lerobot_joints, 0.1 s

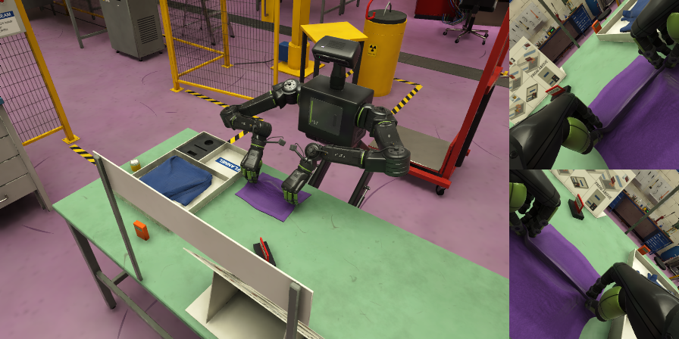R joints 64 41 -64 123 44 -87 59, 463 -110 43, 1 0 -100, 98 21 1, 2, tips 16 33 124, 22 49 125, 9 51 126, -13 47 121, -28 48 109. L joints 97 38 -103 120 53 -69 79, 467 77 43, 1 0 -100, -98 22 -1, 0, tips 15 -33 124, 21 -48 125, 3 -46 125, -12 -47 121, -28 -49 110. Torso joints 304. Base. Camera 1382 671 1055, -60 -51 -62, -64 77 -2
{"right_j1.pos": 63.6, "right_j2.pos": 41.2, "right_j3.pos": -64.4, "right_j4.pos": 122.5, "right_j5.pos": 44.0, "right_j6.pos": -87.5, "right_j7.pos": 58.7, "right_grip.pos": 2, "right_thumb_x.pos": 15.6, "right_thumb_y.pos": 33.5, "right_thumb_z.pos": 124.4, "right_index_x.pos": 21.6, "right_index_y.pos": 49.3, "right_index_z.pos": 125.3, "right_middle_x.pos": 8.7, "right_middle_y.pos": 51.2, "right_middle_z.pos": 126.5, "right_ring_x.pos": -12.9, "right_ring_y.pos": 47.5, "right_ring_z.pos": 121.4, "right_little_x.pos": -27.9, "right_little_y.pos": 48.4, "right_little_z.pos": 109.3, "left_j1.pos": 96.6, "left_j2.pos": 37.7, "left_j3.pos": -102.5, "left_j4.pos": 119.8, "left_j5.pos": 52.7, "left_j6.pos": -69.3, "left_j7.pos": 79.2, "left_grip.pos": 0, "left_thumb_x.pos": 15.3, "left_thumb_y.pos": -32.7, "left_thumb_z.pos": 123.5, "left_index_x.pos": 21.4, "left_index_y.pos": -48.4, "left_index_z.pos": 125.0, "left_middle_x.pos": 3.3, "left_middle_y.pos": -46.2, "left_middle_z.pos": 124.8, "left_ring_x.pos": -12.3, "left_ring_y.pos": -46.8, "left_ring_z.pos": 121.4, "left_little_x.pos": -28.0, "left_little_y.pos": -49.1, "left_little_z.pos": 109.6, "t1.pos": 304.5, "forward.pos": 0.0, "left.pos": 0.0, "turn_left.pos": 0.0}

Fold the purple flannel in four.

{"right_j1.pos": 65.7, "right_j2.pos": 40.9, "right_j3.pos": -62.9, "right_j4.pos": 122.9, "right_j5.pos": 45.9, "right_j6.pos": -89.4, "right_j7.pos": 58.4, "right_grip.pos": 0, "right_thumb_x.pos": 19.8, "right_thumb_y.pos": 73.3, "right_thumb_z.pos": 104.4, "right_index_x.pos": 18.4, "right_index_y.pos": 27.7, "right_index_z.pos": 114.4, "right_middle_x.pos": 4.7, "right_middle_y.pos": 37.6, "right_middle_z.pos": 119.2, "right_ring_x.pos": -12.7, "right_ring_y.pos": 47.0, "right_ring_z.pos": 121.2, "right_little_x.pos": -27.8, "right_little_y.pos": 48.4, "right_little_z.pos": 109.3, "left_j1.pos": 98.5, "left_j2.pos": 37.9, "left_j3.pos": -100.9, "left_j4.pos": 119.7, "left_j5.pos": 56.0, "left_j6.pos": -70.4, "left_j7.pos": 77.6, "left_grip.pos": 0, "left_thumb_x.pos": 19.3, "left_thumb_y.pos": -67.4, "left_thumb_z.pos": 107.3, "left_index_x.pos": 18.4, "left_index_y.pos": -27.1, "left_index_z.pos": 113.4, "left_middle_x.pos": 5.1, "left_middle_y.pos": -36.0, "left_middle_z.pos": 118.8, "left_ring_x.pos": -12.3, "left_ring_y.pos": -47.0, "left_ring_z.pos": 121.1, "left_little_x.pos": -28.0, "left_little_y.pos": -49.0, "left_little_z.pos": 109.6, "t1.pos": 304.5, "forward.pos": 0.0, "left.pos": -0.2, "turn_left.pos": 0.0}
